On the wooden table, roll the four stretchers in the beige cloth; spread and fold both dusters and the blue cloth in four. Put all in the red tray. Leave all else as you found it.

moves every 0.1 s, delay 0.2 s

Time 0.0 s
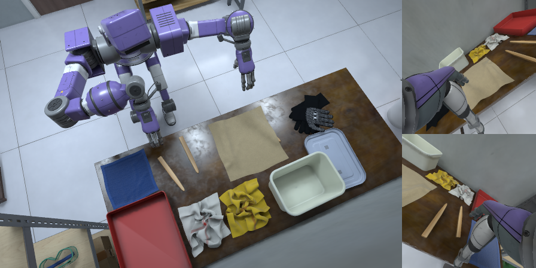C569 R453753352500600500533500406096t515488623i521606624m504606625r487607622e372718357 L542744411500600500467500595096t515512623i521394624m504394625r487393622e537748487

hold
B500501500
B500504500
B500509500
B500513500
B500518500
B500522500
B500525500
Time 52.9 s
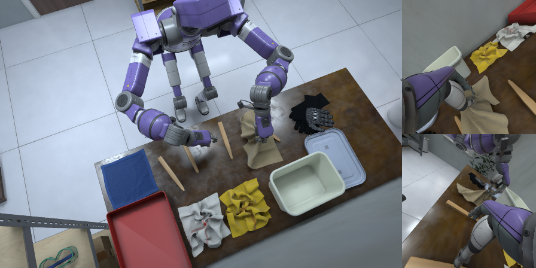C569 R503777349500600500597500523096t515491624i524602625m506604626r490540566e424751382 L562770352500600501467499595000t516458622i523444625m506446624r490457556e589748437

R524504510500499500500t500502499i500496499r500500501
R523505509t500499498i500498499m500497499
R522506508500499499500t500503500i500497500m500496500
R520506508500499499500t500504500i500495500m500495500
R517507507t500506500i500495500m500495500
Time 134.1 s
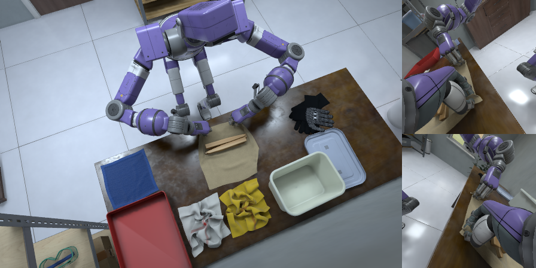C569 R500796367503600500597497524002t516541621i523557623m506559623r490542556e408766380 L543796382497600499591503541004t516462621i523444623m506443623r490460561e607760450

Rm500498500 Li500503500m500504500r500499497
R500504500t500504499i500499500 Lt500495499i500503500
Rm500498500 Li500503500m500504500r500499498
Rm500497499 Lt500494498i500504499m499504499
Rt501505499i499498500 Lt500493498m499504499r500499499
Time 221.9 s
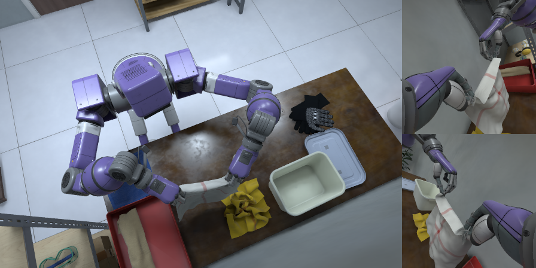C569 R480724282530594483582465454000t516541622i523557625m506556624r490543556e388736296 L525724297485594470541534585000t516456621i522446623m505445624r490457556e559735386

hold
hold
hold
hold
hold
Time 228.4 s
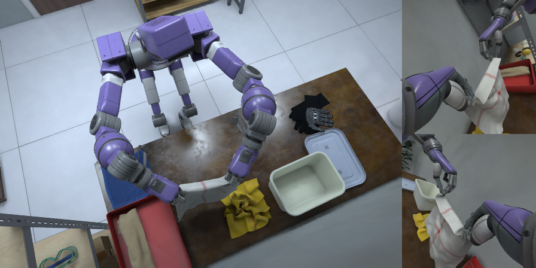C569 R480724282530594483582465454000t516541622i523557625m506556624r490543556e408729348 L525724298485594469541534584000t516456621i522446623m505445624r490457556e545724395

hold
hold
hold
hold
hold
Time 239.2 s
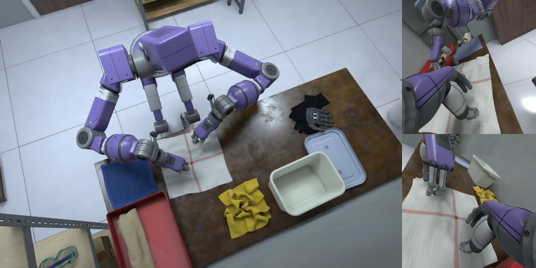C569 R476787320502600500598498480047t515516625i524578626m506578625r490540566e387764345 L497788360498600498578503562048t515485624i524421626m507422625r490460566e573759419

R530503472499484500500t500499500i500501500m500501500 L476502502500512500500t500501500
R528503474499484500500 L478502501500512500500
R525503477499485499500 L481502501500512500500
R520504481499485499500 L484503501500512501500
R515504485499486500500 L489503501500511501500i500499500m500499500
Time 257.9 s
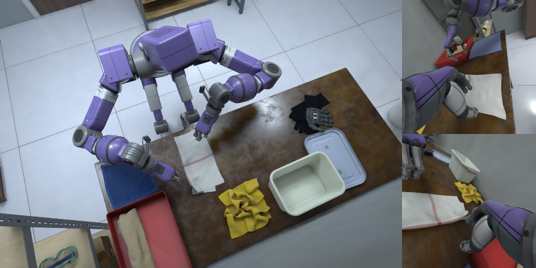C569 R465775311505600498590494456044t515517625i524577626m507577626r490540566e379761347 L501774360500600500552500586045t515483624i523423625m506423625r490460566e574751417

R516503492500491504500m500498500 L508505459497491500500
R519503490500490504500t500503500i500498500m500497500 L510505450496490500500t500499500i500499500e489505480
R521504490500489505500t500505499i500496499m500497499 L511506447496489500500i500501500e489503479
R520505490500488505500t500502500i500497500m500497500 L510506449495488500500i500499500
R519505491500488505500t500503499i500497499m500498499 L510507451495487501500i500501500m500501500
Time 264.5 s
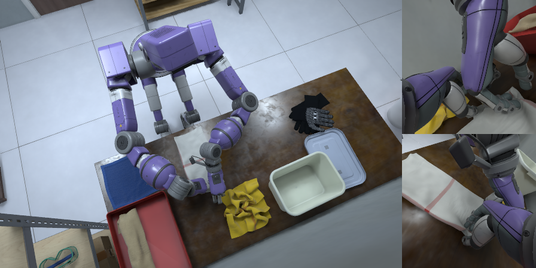C569 R489794298475596492591526531020t515529624i524564626m506564625r490540566e426753338 L515794293507597475476526594039t515480625i523425625m506426625r490460566e549765389

R495502497i500500499
R495501497 Lt499504500
R495500497
R495500497
R495500496
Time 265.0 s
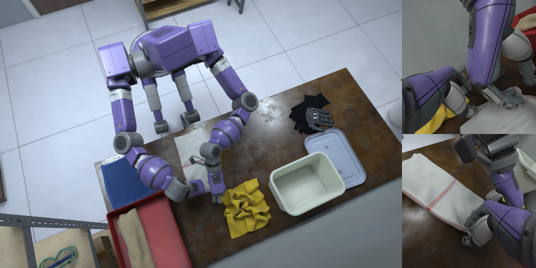C569 R487794297475596492591526531021t515529624i524565625m506564625r490540566e425753338 L515794293507597475476526594040t515481624i523425625m506426625r490460566e549765389

R495500497i500499500
R495500497
R495500497i500499500
R496500497
R496500497
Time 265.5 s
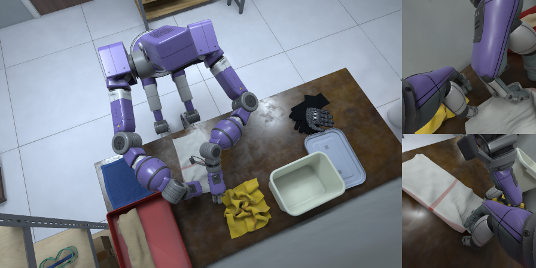C569 R484794295475596492591526531020t515529624i524564625m506565625r490540566e423753338 L514794292507597475476526594040t515481624i523425625m506426625r490460566e549765389

R495501497
R496501498
Lt498503500
Rm500499499
hold
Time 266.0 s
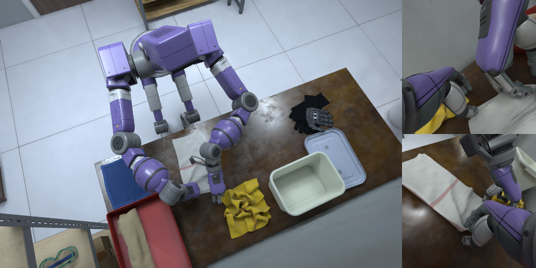C569 R483794294475596492591526531020t515529624i524564625m506565625r490540566e423753338 L514794292507597475476526594040t515481624i523425625m506426625r490460566e549765389

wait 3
R498500499
R496500498
R495501497m500498500
R495501497
R495501497 Lt498503501
R495500497
Rm500501500
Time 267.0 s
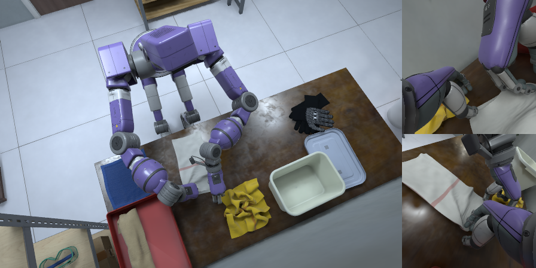C569 R480794293475596492591526531019t515529624i524564625m506563625r490540566e421753338 L514794292507597475476526594040t515481624i523425625m506426625r490460566e549765389

R499499499
hold
R500500500
hold
R500498500i500501500m500501500 L501500499t499503500m500499500
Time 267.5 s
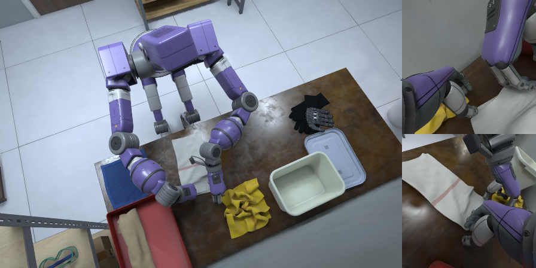C569 R479794293475596492591526531020t515529624i524564625m506564625r490540566e421753338 L514794292506597475476526594040t515481625i523425625m506426625r490460566e549765389

R500494500 L501496499
R501489500t500499500 L501491499t499504499i500499500
R500486500 L501486499t500501499
R499485500500503499500t500498500i500502500m500502500 L501484500t501499500m500499500
R498485500500507498500 L501484501501501501500t501498500
R496485502500511497500t500498500i500502500m500502500 L503486504502501501500
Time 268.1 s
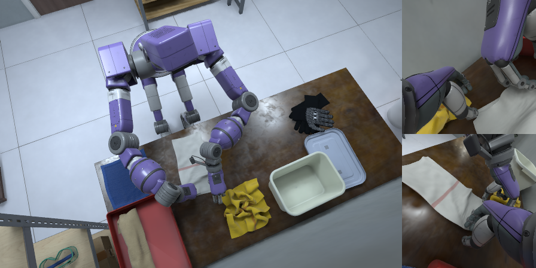C569 R479789293475597492592526530022t515528624i524565625m506565625r490540566e420750337 L515789292507597475476526594044t514484624i523425625m506425625r490460566e549763388

R494485504500514496500 L506487509503501501500
R491485506500516496500t500498500i500502500m500502500 L509487513503501501500i500499500
R489486507501516496500 L511487516503501500500
R488487508501515496500t500497500i500503500m500503500 L512489518503502500500t500501500m500499500
R487488508500515496500 L512490519503502501500
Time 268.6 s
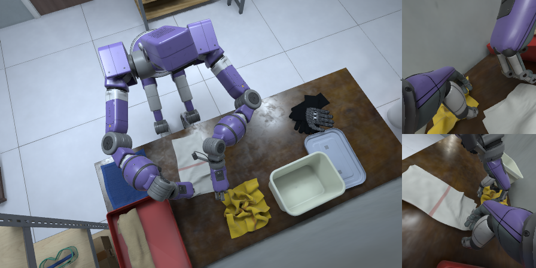C569 R476782295480598497597521509027t515526624i524568625m506568625r490540566e410752337 L518783296505598479478521595043t515482624i523424625m506424625r490460566e554760390

R487490509500515496500t500497500i500503500m500503500 L512491520503501501500i500499500e516491513
R488491509500515495500 L511493520504501501500e515492513
R489494509500515496500t500498500i500502500m500502500 L510494519504501501500t500501500m500499500
R490496509500516496500e477504506 L508496517503501501500
R492499509500516497500t501498500i500502500m500502500e479503506 L506497516503501500500
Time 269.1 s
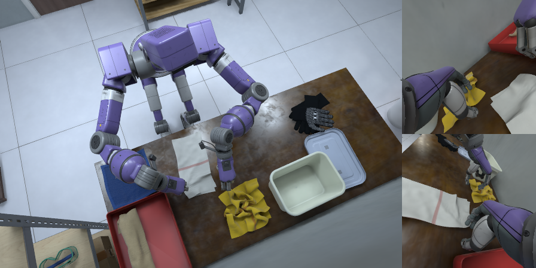C569 R470776299487599501598513482034t515522624i524572625m506572625r490540566e397756339 L524778307503599484480516597045t515483624i523423625m506423625r490460566e561757397

R493500509499515497500 L504498516503501500500
R493501509499515498500t500497500i500502500m500502500 L504499516t500501500i500499500
R492500509499516498500t500498500 L504499517502501501500
R493500509499516498500t500498500i500502500m500502500 L503499516503501501500m500499500
R493500509498515498500 L502499516
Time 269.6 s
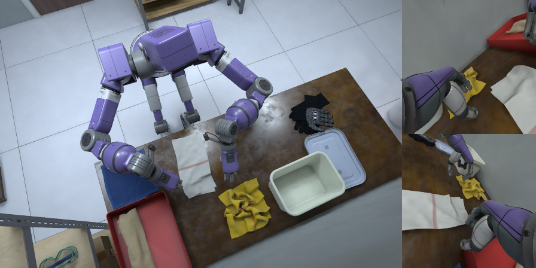C569 R466775304493600502589507455040t515520624i524574625m506574625r490540566e387758342 L526777316502599488481512598047t515484624i523422625m506422625r490460566e566756403

R493500509498515498500t500498500i500502500m500502500 L503499517503500500500
R494500509499516498500 L502499517503501500500
R494500509499516498500t500497500i500502500m500502500 L501499517503501500500t500501500i500499500
R494500509499515498500t500498500 L501500517502501501500
R494500509498516498500t500498500i500502500m500502500 L500499517502501501500m500499500
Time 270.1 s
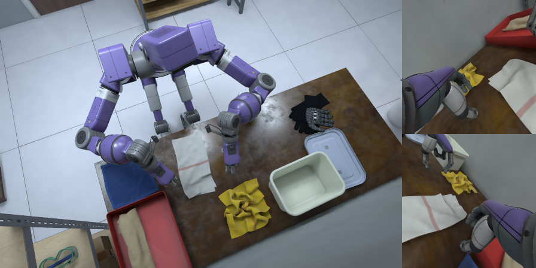C569 R463775309498600501573502431044t515517624i524577625m507577625r490540566e382760345 L528776325502600493483507598048t515484624i524422625m506421625r490460566e569755408

R496500510498516498500 L499500517503501501500
R496500509499513498500t500498500 L499500515
R497500506499510499500t500499500 L499500511502500500500
R498500504499506500500 L499500506
R500500502500503500500 L500500503
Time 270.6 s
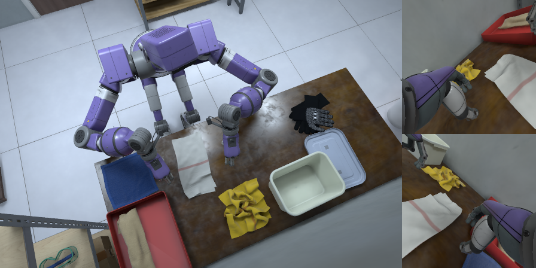C569 R460775313501600498552498415049t515515624i524579625m507579625r490540566e380761346 L527776333500600496484504599049t514485624i524421625m506421625r490460566e571755412

R500500500
L500500500
hold
R504502502 L494502499
R511505505 L485504498
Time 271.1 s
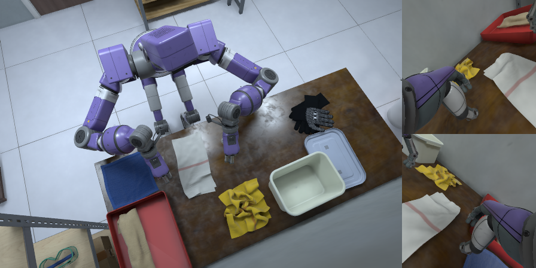C569 R460775314501600498548497413049t515515624i524579625m507579625r490540566e380761346 L527776335500600497484503599049t514485624i524421625m506421625r490460566e571755412

R518509508t500501500 L475508496m500501500e491503484
R523512511 L467511494
R525514512t500503500i500499500m500499500 L465513494t501499500i500501500
R524515511t501507500i500496500m500497500r500500499e519507496 L467514495m500501500
R520515509t500502500i500499500m500499500r500500501 L473515496t501498500
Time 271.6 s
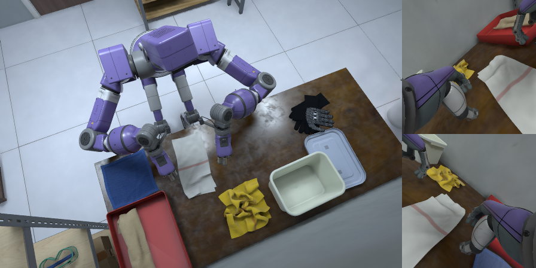C569 R468779318501600498549497413049t515515624i524579625m507579625r490540566e388765344 L516780333501600497484503599049t514485624i524421625m506421625r490460566e565758403

R516515508500499500500t500499500r500500501 L479515497t500493499i500503500m500504499r500500498
R511515506i500501500 L485515498t500499500i500501500m500501500r500500499
R509517505t500498500 L489516499
R507516503 L492516499r500500501
R506517503 L494516499
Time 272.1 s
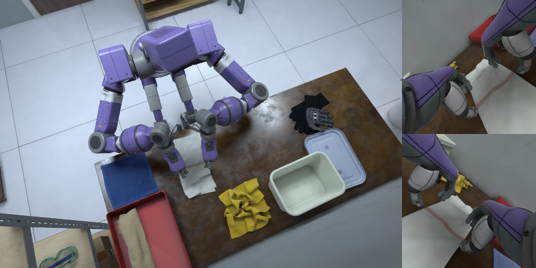C569 R477788322501600498549498413046t515517624i524577625m507578625r490540566e394769344 L504788331501600497484503599044t515482624i524423625m506423625r490460565e559763398

R504515502 L495514499t500501500
R502512502 L497512499501499498500
R501507501 L498507499
R501503500 L499503500
hold
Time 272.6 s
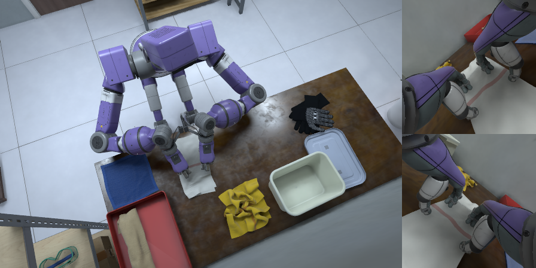C569 R479794323504600499551497414046t515517624i524577625m507578625r490540566e393772347 L502794330498600496487503599045t515483624i524423625m506423625r490460566e559767400

hold
hold
R501500500499499503500 L499500500501501497500
R501500500499495503500 L499500500501505497500
R500500499499493503500 L500499499501508497500e503493500
R499500499499492502500 L501499499500508498500
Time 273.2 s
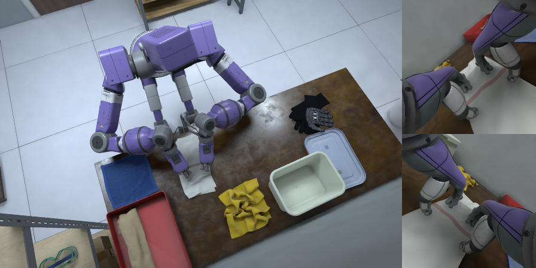C569 R479795323503600499553497415046t515517624i524577625m507578625r490540566e393772346 L502795331498600497489503599045t515484624i524423625m506423625r490460566e559766400

L501499500500505499500
R500499500500498500500
hold
R500500500
hold
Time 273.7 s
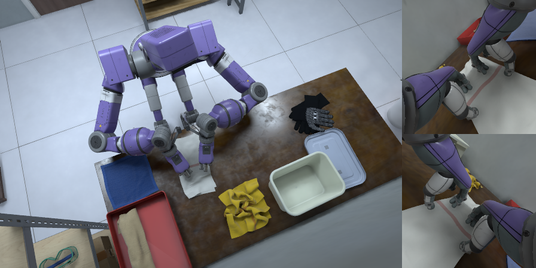C569 R479795323501600498561498420046t515517624i524577625m507578625r490540566e391771346 L502795331500600497498503600045t515484624i524423625m506423625r490460566e561765401

R500502500 L500502500
R500503500 L500503500
R500504500 L500504500
R500503500 L500504500
R500504500 L500504500
Rt500502500i500498500m500498500 L500505500t500498500i500502500m500502500
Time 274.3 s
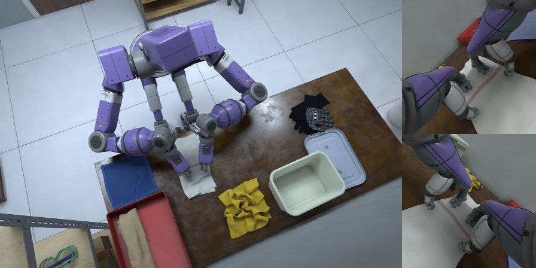C569 R479796323502600498561497420046t515516624i524577625m507578625r490540566e391772347 L502795330500600497498503600046t515484624i524423625m506423625r490460566e561765401

Rt500504500r500500499 Lt500495500m500503499
Rt501509499i499496500m500496499r500500497 L501504500t501490499i500504500m500505499r500500497
Rt501515498i499494500m500494499 Lt501485498i500506499m500507498
Rt501515498i499494499m500494499r500500497 Lt501486498i500506499r500500497
Rt501512498i500494499m500494499r500500497 Lt501489498i499506499m500505499r500500497
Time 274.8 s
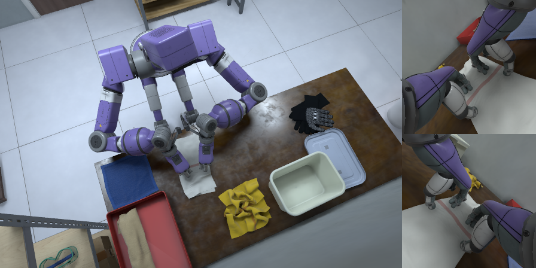C569 R479796323501600498561498420031t515526623i523572625m507572624r490540564e391772347 L502796331500600498498502600029t515474623i524429624m506430624r490460563e560765401

Rt501508499i500494499m500495499r500500497 Lt501493499i499505500m500504500
R500503500t500506499i500494499m500495499r500500497 Lt501494499i500504500m500505500r500500497
Rr500501497 L500503500i500503500r500499497
R499504500t500499500i500497500m500498500 Lt500499500
Rt500497501m500500501r500501497 L500504500t500502501r500499497
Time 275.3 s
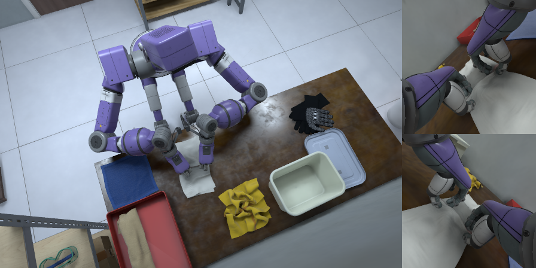C569 R479796323502600498560497420014t516537621i523566624m507565623r490541559e391772347 L502796330500600497498503600015t516465621i523434624m506435624r490460559e561766401

Rt500495502i500499501r500501498 Lt500504502i500500501m500500501r500499498
Rt499495502i500500501m500501501r500501500 Lt500505502r500499500
Rt499495502r500500502 Lr500500502
Rm500501501r500499503 L500505501r500500503
Rt499495501r500499504 Lt499505502m500499501r500501503
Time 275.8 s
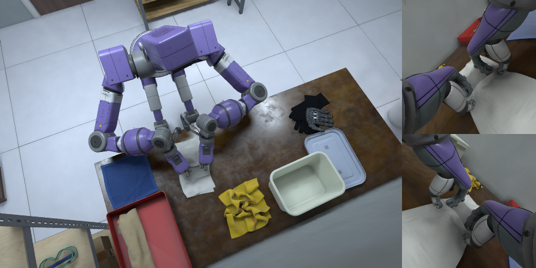C569 R479796323502600498560497420016t516534623i523566625m507566624r490542558e391772347 L502796330500600497498503600015t516466622i523435625m506436624r490458558e560766401

Rt499494502m500500501r500498507 Lt499506502i501499500m500498501r500501507
Rt499493502i500499500r500499506 Lt499507502
Rt499496502m500498501 L500504501t499505502i501501501m500501501
R499504501t500498501m500499500 Lt500502501i500501500
Rt500504499i500496499m500496499r500500498 Lt500496499i499503499m500503499r500500498
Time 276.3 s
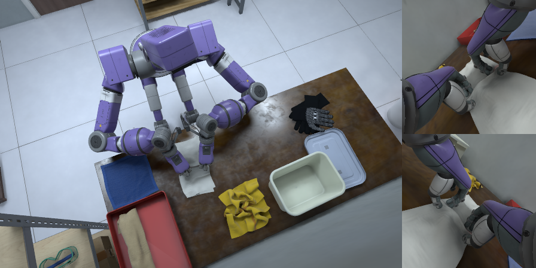C569 R479796323502600498560497420017t516533623i523565625m507565625r490540566e391772347 L502796330500600497498503600016t515466623i524435625m506436625r490459566e560766401

Rt501510497i499493498m499494497r500500497 L500505501t501489497i499506498m499506498r500500497
R500504500r500500497
Rm500496499r500500497 Li500504499r500500497
Rt500504499i499495499r500500497 Li500503500m500504499r500500497
R499504500m500498500r500500497 Lt501496499
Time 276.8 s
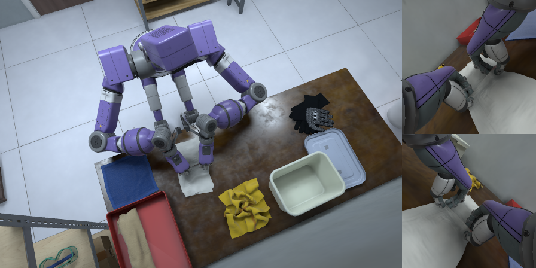C569 R479796323502600498561497420004t516542621i523562624m506559623r490540562e391772347 L502796330500600497498503600003t516458621i523440624m506440624r490459562e560766401

Rt500503499m500498499r500501497 L501504501i500503499m500504499r500499497
Rt500504499i500495499m500497499r500501497 L501505501t500495498i499504499
Rr500501497 Lr500499497
Rr500501498 Lm500503499
Rm500497499 Lr500499498
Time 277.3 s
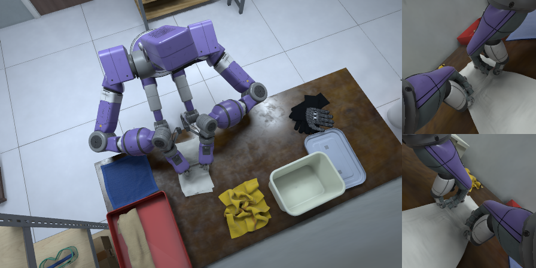C569 R479796323502600498561497420001t516543621i523560624m506558623r490541557e391772347 L502796330500600496498504600001t516458621i523441624m506443623r490458558e560766401

Rt500504498r500501499
R499505501r500501499 Lr500499499
hold
Rt500504499m499497499
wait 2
Ri499495499
R499503500 L501503501
R499499500t500505498m500496499 L501499501
R499493500 L501493501
R499487500 L501486501501500500500t501495499i500504499
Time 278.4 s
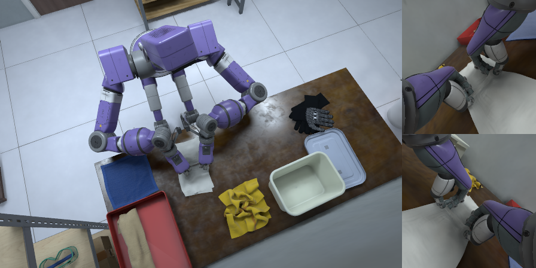C569 R479796323502600498561497420001t516543621i523559624m506558624r490543556e391772347 L502796330500600496498504600001t516458621i523441624m506443623r490457556e560766401

R499483500 L500482500
R500482500 L500482500
R500481500 L500482500t501495498i499505499m500503499
R500482500 L501482500
R499484500 L500484500t501494498
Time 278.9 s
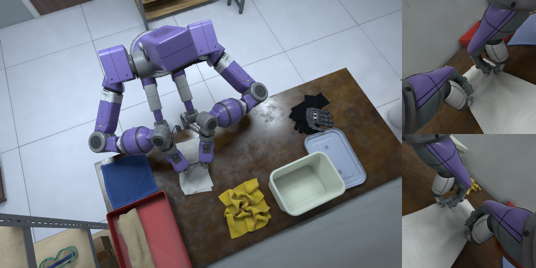C569 R479789323502600498561497420000t516543622i523558624m506557624r490543556e393769345 L502789331500600498498502600000t516457622i524441624m506443623r490457556e560762399

R500488500i499496499 L500489500
R500493500 L500493500m500503499
hold
Rm500496499
Rt500506498 Li499505498m499504499
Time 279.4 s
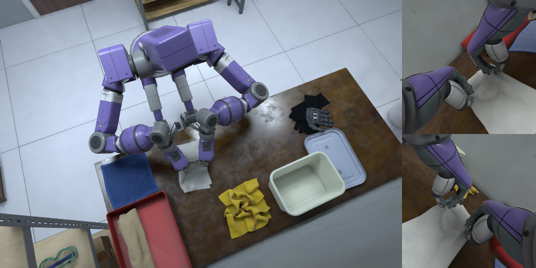C569 R479782323501600498561498420000t516543622i523558624m506557624r490543556e394766343 L502782330500600498498502600000t516457622i523442625m506444623r490457556e560759397

hold
Ri500495499
hold
R500499499t500507498m500496498 L500499500
R500494500 L500494500
R500487500499500500500t500508497 L501487500499500500500
R500480500498500500500i499495498 L501480500498500499500
